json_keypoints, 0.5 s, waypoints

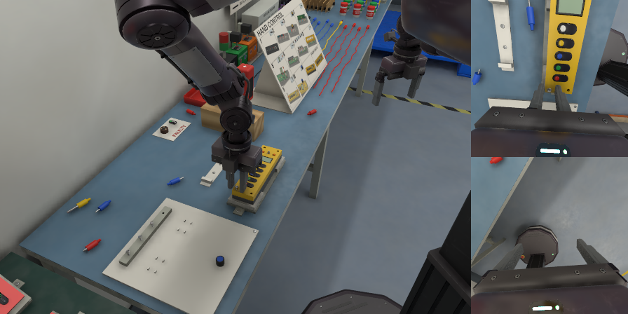R 403 -186 935, 0 0 -100, 0 -100 0, 110. L 306 322 840, 0 0 -100, -71 -71 0, 22. Base. Camera -353 550 1493, 74 -25 -63, -33 -94 -1
{"right": {"points": [403.4, -185.7, 1055.0, 403.1, -120.8, 934.9, 403.1, -250.8, 935.0]}, "left": {"points": [306.4, 321.9, 959.7, 291.6, 307.5, 839.7, 321.2, 336.9, 839.7]}, "base": [0.0, 0.0, 0.000]}

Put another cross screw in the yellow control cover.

{"right": {"points": [403.0, -185.7, 1055.1, 402.8, -120.6, 935.1, 402.8, -250.6, 935.1]}, "left": {"points": [303.8, 349.3, 1009.4, 289.1, 334.9, 889.3, 318.7, 364.3, 889.4]}}
